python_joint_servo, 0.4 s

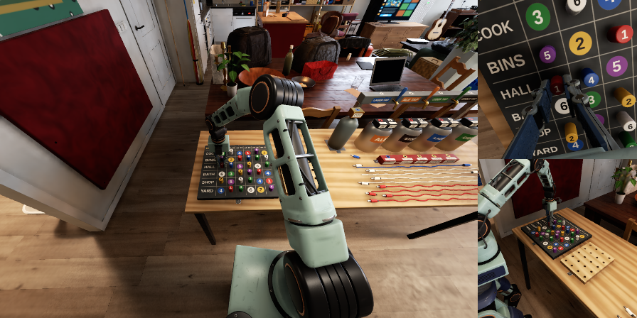R joints -17 57 23 82 -27 47 41, 522 302 852, 0 -1 -100, 15 -99 1, 21. Torso joints 403. Base. Camera -4 144 1535, 64 8 -77, 12 -99 0
arm.servo_j([-0.293, 0.990, 0.407, 1.432, -0.476, 0.822, 0.716])
arm.gripper.move(0.021)
torso.move(0.403)
base.move(0.000, 0.000, 0.000)

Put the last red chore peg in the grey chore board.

arm.servo_j([-0.293, 0.988, 0.407, 1.431, -0.475, 0.824, 0.715])
arm.gripper.move(0.036)
